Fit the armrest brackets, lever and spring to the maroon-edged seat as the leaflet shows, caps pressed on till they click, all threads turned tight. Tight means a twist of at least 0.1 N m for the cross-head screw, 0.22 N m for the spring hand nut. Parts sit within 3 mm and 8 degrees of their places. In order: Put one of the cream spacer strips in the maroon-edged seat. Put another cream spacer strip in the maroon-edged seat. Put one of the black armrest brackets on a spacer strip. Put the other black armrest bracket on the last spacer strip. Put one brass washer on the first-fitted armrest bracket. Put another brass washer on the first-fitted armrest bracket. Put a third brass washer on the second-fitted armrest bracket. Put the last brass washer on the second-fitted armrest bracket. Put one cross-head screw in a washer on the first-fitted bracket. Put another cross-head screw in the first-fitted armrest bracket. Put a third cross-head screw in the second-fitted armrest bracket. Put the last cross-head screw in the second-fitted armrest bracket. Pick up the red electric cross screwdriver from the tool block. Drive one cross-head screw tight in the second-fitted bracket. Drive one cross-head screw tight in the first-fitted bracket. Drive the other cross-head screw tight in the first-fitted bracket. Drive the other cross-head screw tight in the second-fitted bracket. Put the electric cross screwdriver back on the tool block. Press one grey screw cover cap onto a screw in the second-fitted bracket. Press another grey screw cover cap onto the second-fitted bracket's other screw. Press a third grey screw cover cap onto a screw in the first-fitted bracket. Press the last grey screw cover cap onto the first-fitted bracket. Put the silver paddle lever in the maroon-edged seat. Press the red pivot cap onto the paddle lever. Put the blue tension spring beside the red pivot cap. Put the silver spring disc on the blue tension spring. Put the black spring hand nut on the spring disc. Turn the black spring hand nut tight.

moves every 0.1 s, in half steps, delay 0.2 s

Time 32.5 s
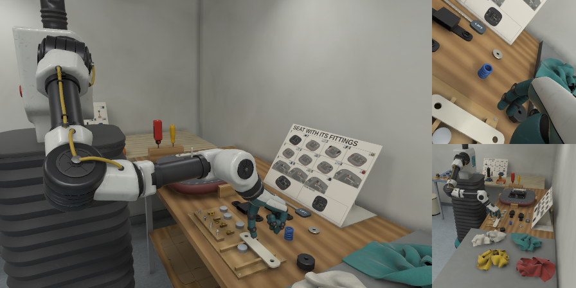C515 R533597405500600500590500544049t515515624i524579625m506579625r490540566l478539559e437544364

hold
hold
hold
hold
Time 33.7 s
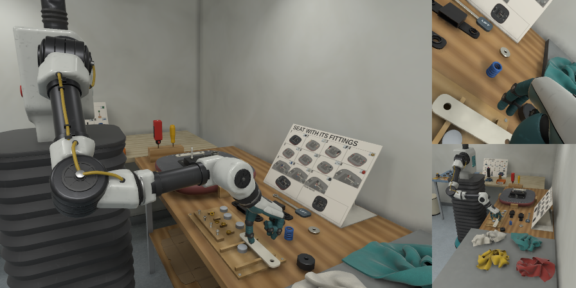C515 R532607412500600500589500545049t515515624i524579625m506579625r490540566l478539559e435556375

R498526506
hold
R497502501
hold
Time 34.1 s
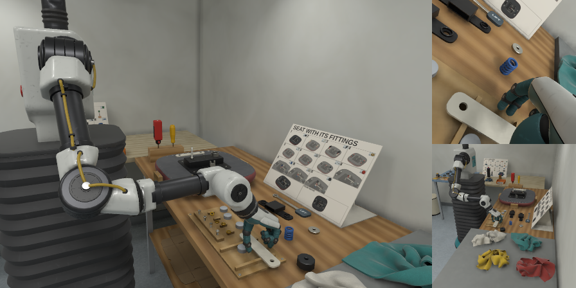C515 R532614414500600500589500545049t515515624i524579625m506579625r490540566l478539559e434560380

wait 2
Rt500512500i500488500m500488500
hold
Rt500511500i500488500m500488500
Rt500499500i500499500m500499500
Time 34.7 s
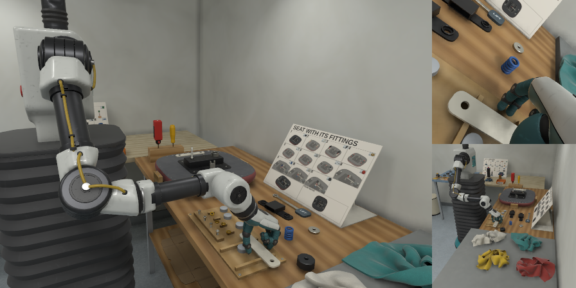C515 R532614414500600500589500545036t515521624i524572626m506572626r490540566l478539559e434560380

Rt501507498i499497498m500498498r500500499
Rt502515496i499494498m500495497r500500497l501500497
Rt502520495i499491498m500492497
Rt501518495r500500497
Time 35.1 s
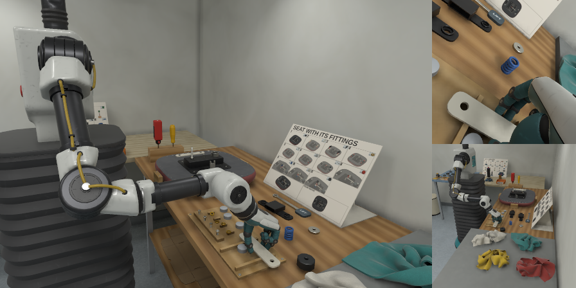C515 R532614414500600500589500545031t515523624i524568625m506569625r490540565l478539559e434560380

R499488502i498489497m500491497r500500497l501501498
R499474502l501501498
R498466518500492500500r500500497l500500498
R491464550500480500500i499490498l500500498
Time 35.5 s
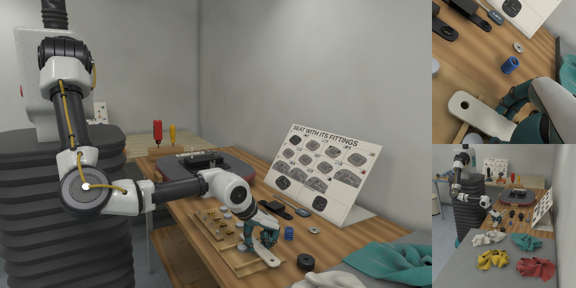C515 R532613414500600500589500545029t515525624i524568625m507569625r490540561l479540555e434559379

R487466578500470500500r500501497l500500498
R486470597500464500500
R484476603500460500500l500501498
R484478605500460500500
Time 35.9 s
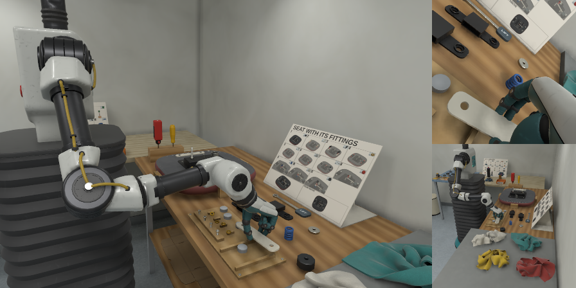C515 R530607425500600500581500558029t515524624i524568626m507568625r490540558l479540553e436562385

R484478605500460500500t502518495r499501499
R484478605500460500500
R482478602499460502500
R482476602499460502500r500501499l500501499
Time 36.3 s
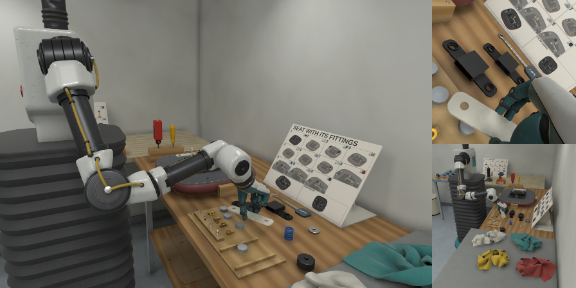C515 R527603446500600500562500579029t515524624i524568626m507568625r490541557l478541551e440568403

R484476605500460500500
R482478602500462500500
R482478602500462500500
R482478602500460500500
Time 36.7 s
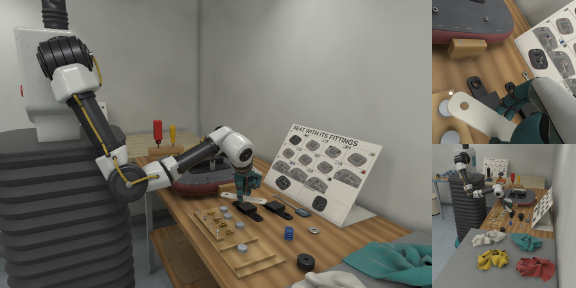C515 R524599467500600500537500593029t515524624i524568626m507568625r490542556l478542551e445568423

R482476604502460501500
R482476604500460500500
R482476604500460500500
R482478604500460500500
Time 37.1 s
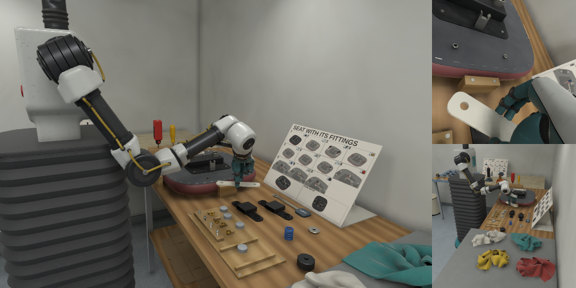C515 R521595488500600500510500599029t515524624i524568626m507568625r490542556l478542550e449563443

R482478602500460500500
R482476604500460500500
R482476602500462500500
R482478598501462498500
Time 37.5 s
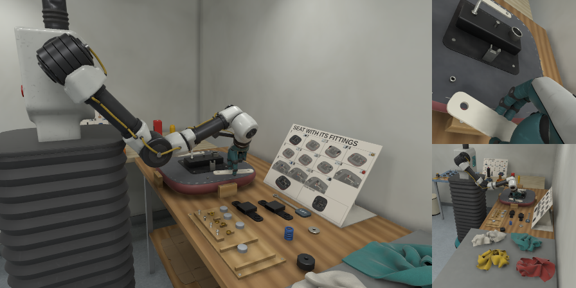C515 R518591509500600499481501598029t515524624i524568626m507568625r490542556l478542550e454552460

R485480582503468499500
R487484559503478499500
R492488535500488500500
R495494515500494500500
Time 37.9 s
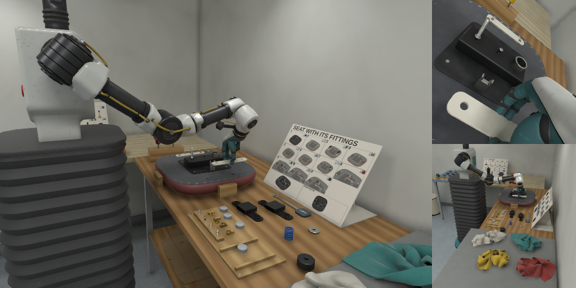C515 R516588527500600500458500591029t515524624i524568626m507568625r490542556l478542550e460538471

hold
hold
hold
R492504493t503518495r500501500
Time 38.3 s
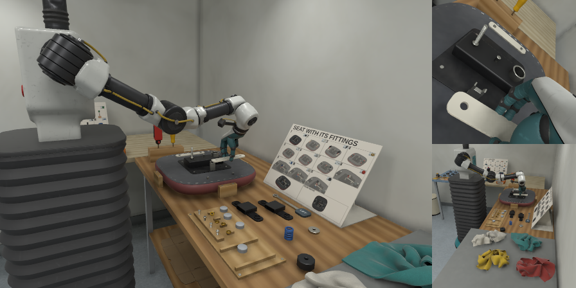C515 R515587530500600500454500589029t515524624i524568626m507568625r490542556l478542550e461535472

R485512482500502500500
R477526468
R470536459499504502500
R467540456499504504500
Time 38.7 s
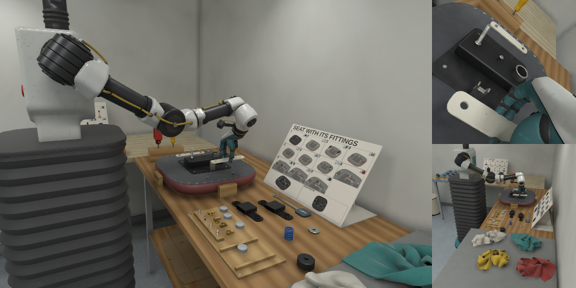C515 R513589528500600500455500589029t516524624i524568626m507568625r490543556l478542550e458541470

R468540459
R478532473
R490524488499500502500
R496510499
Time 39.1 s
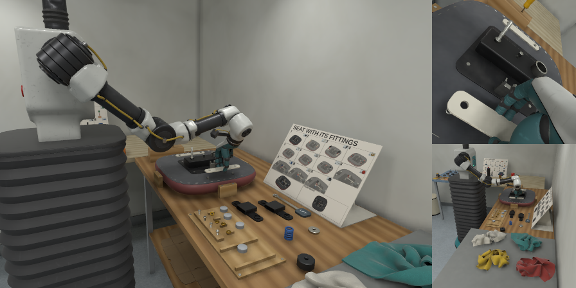C515 R507598520498600500456500590029t516524624i524568626m507568625r490543556l478542550e451551465

R497502501
hold
hold
hold
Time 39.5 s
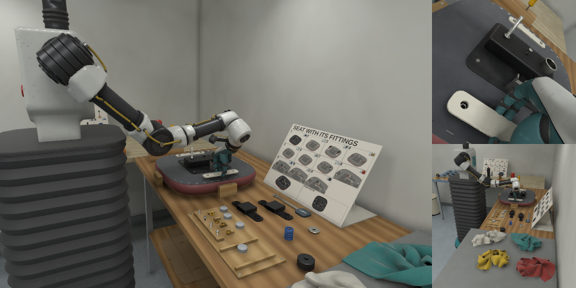C515 R507601519497600499456499590029t516524624i524568626m507568625r490543556l478542550e451551465

R496498499
R497500501
R497502501
R497502503t501518496i499490497m499492498
R497502503
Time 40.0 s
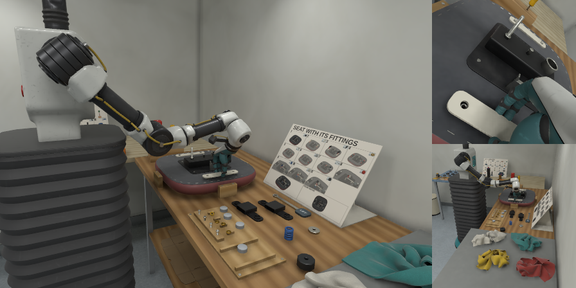C515 R507601519497600499456499590029t516524624i524568626m507568625r490543556l478542550e451551465

R497502503
R497502501
hold
hold
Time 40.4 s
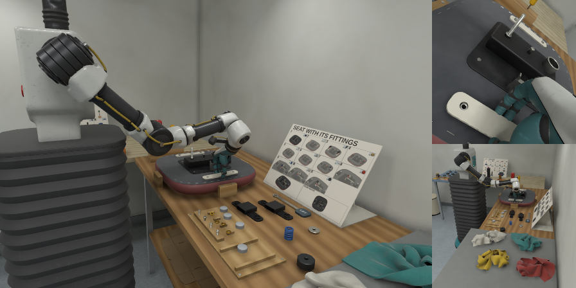C515 R507602519497600499456499590029t515524624i524568625m506568625r490543556l478542550e451551465

Rt501509498i499495499m500496499
Rt501500500i500499500m500499500
Rt500498500i500502500m500502500
Rt500496500i500504500m500505500
Rt500491500i500510500m500510500r500499502l500499501
Rt499490500m500511500r500500504l501498505
Rt499491500m500509500r500499503l500499504
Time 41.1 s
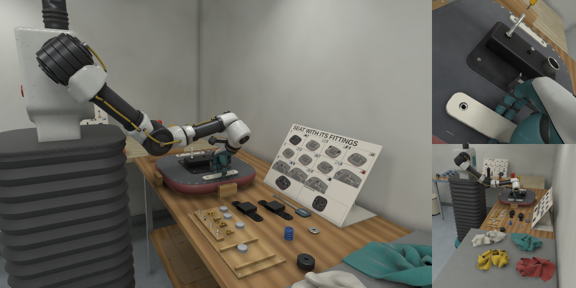C515 R507602519497600499456499590035t516521624i524571626m506571625r490543556l478542550e451551465

Rt499494500i499501500m500506500r500498506l501498504
R498490499r500498505l500499504
R498476499t500498500r500499505l501499504
R509454503501500498500t500504500i500499500
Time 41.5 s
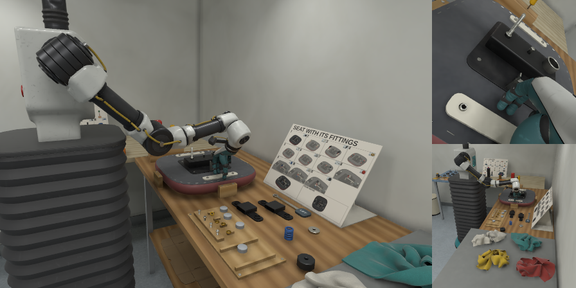C515 R507602519497600499456499590053t515512624i524578626m506582625r490541562l478539556e451551465

R526434511501500496500t501511500i500496500m500496500r500500501
R537430515t500503500i500499500m500499500
R532444512501500496500t501508499i500497499m500495499r500500499l500501499
R519468507t500498500i500503500m500498500r500500501l500500501
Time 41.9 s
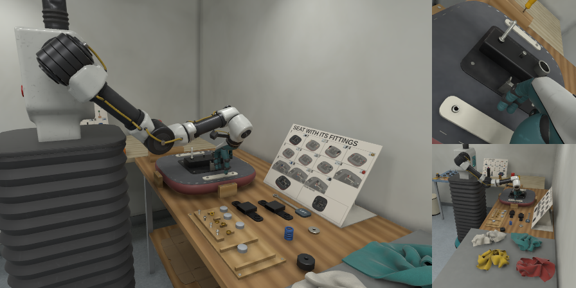C515 R510593520499600500456499590046t515517624i524576626m506581625r490540566l479539559e455547466

R506484502i500503500r500500501l500500501
R499492502m500500501
hold
Rt500499500
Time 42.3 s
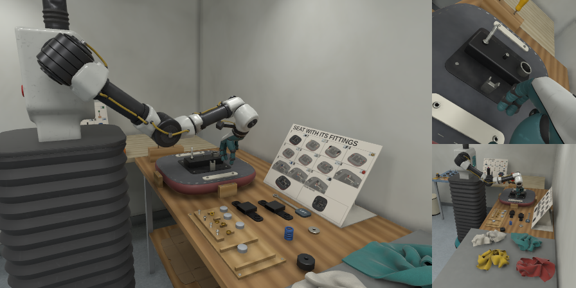C515 R514587521500600500456500590047t515517624i524578625m506579625r490540566l479539559e457544467

R498498499t500494500i500505500m500505500
R504500489t500492500i500507500m500507500
R513504471i500506500
R526512446498498499500m500503500
R536516424498496499500
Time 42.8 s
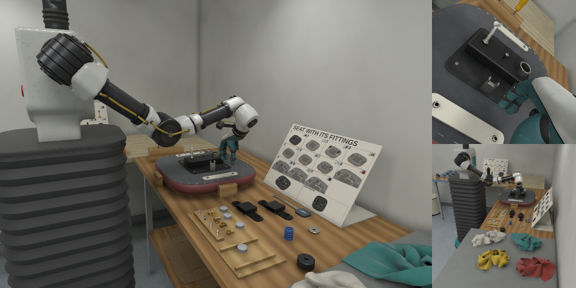C515 R515587520500600500456500590059t515510624i524584626m506584625r490540566l479539560e458545465

R545520410500496500500
R547520404500496500500
R547520406500496500500
R547520406
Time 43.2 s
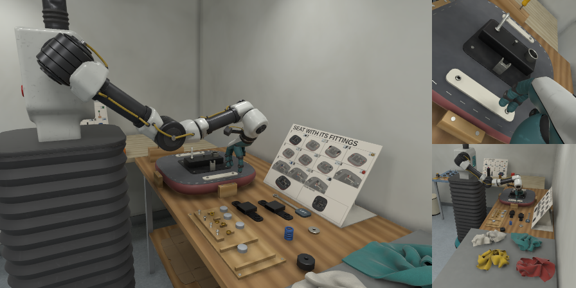C515 R523592504500600500454500589062t515508624i524585625m506586625r490540566l479539560e465546455

R546520408500496500500
R542518413
R532510435
R517506457501498498500
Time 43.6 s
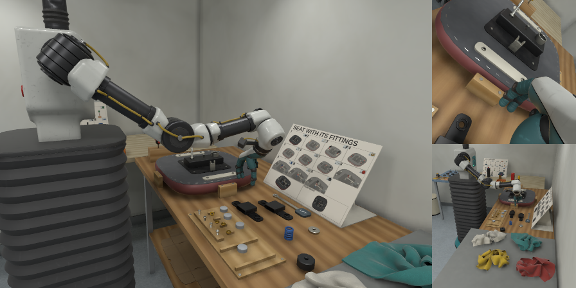C515 R533596485500600500452500588063t515508624i524585625m506586625r490540566l479539560e473541444

R507500481
R500498494
R497496501498500499500
hold
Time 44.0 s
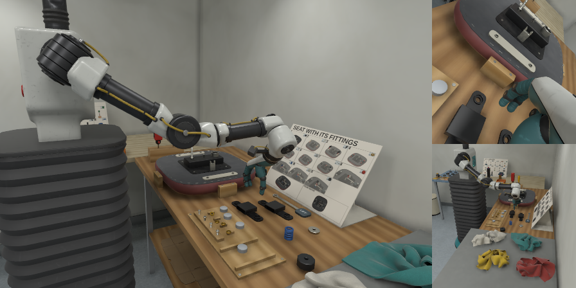C515 R537598477500600501451500587063t515508624i524585625m506586625r490540566l479539560e476539442

hold
R490508498
R480524497500498500500
R469544493500496500500
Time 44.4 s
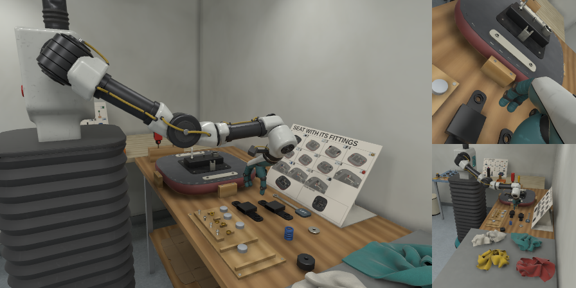C515 R537598477500600500451500587063t515508624i524585625m506586625r490540566l479539560e475539442

R463556491500494500500
R469556493500494500500
R481546495
R492534499
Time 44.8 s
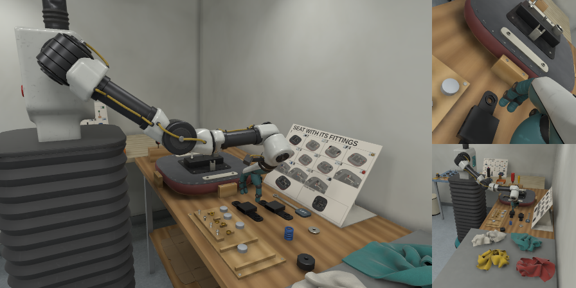C515 R531608475500600500448500586063t515508624i524585625m506586625r490540566l479539560e471545441

R497524501
R497512501
hold
hold
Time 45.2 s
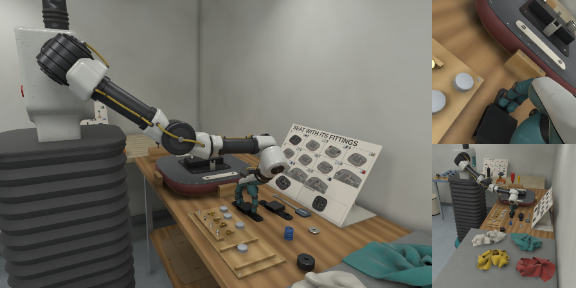C515 R530616475500600500448500585063t515508624i524585625m506586625r490540566l479539560e473543442

hold
hold
hold
R496494499
hold
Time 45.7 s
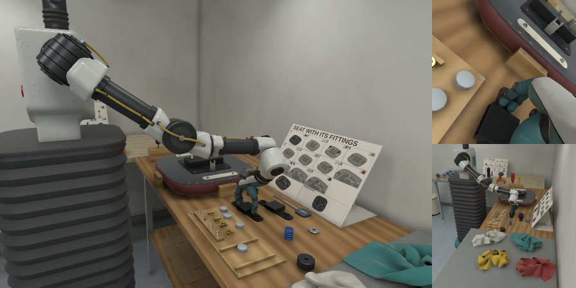C515 R530616475500600500448500585063t515508624i524585625m506586625r490540566l479539560e472543442

hold
hold
Rt500507500i500494500m500494500
Rt500512500i500488500m500488500
Rt500502500i500497500m500496500
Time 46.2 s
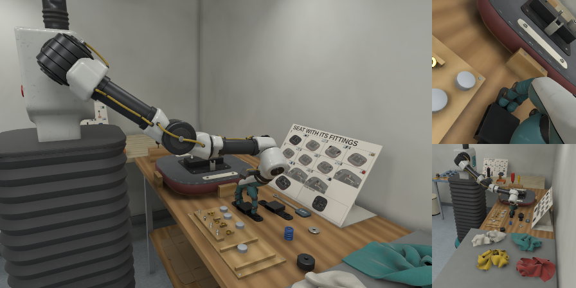C515 R530616475500600500448500585060t515509624i524584626m506584625r490540566l479539560e472544442

Rt500508499i500498499m500498499r500500499l500500499
Rt501520497i499493499m500493498r500500497l501500498
Rt502531493i499487498m500487496l501500497
R497494503i499486498m499486496r500500497
R495482502t503531492i499483497m499483496r500500497l501500497
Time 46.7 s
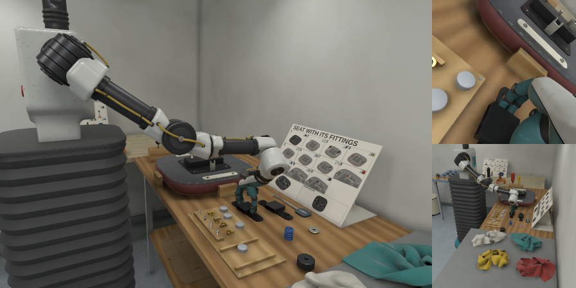C515 R530616475500600500448500585047t515516624i524579625m506579625r490540564l479539558e472544442

R496468501r500500497
R496458492500508500500r500500497l500500498
R495454483500518500500t502530492i499485497m500485496r500500497l500500498
R492464474500528500500t502528493i499486498m500486496l500501498
